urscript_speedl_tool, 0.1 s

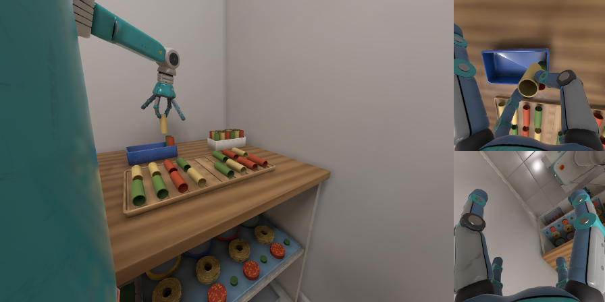R 400 -129 6, 0 100 0, -64 0 77, 126, tips 0 -73 123, 72 0 123, 0 72 123, -72 0 123. L -270 44 651, -22 97 5, 22 0 98, 24, tips 0 19 123, 93 0 111, 0 -19 123, -94 0 111. Base. Head 50 17. Camera 218, 0 30 96, 100 0 0

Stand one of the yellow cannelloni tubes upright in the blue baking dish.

speedl(in_tool([0.000, 0.000, 0.000, 0.00, 0.00, 0.00]), a=5) # right
rq_move(0) # right
set_thumb([0.000, 0.000, 0.000]) # right
set_index([0.000, 0.000, 0.000]) # right
set_middle([0.000, 0.000, 0.000]) # right
set_ring([0.000, 0.000, 0.000]) # right
speedl(in_tool([0.037, 0.026, 0.011, 0.03, 0.03, -0.11]), a=5) # left
rq_move(209) # left
set_thumb([0.000, 0.000, 0.000]) # left
set_index([0.000, 0.000, 0.000]) # left
set_middle([0.000, 0.000, 0.000]) # left
set_ring([0.000, 0.000, 0.000]) # left
set_base([0.000, 0.000, 0.00])
set_head([0.00, 0.00])
